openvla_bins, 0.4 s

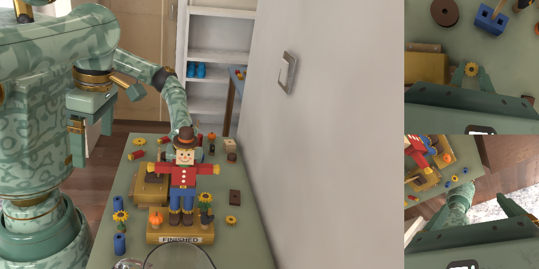R -208 18 581, -17 86 49, -12 47 -87, 110. L -59 123 1031, -3 61 79, 99 12 -6, 31. Base. Camera 635, 8 -87 -48

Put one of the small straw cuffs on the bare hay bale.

128 128 128 128 128 128 255 131 73 92 129 136 133 58 128 128 128
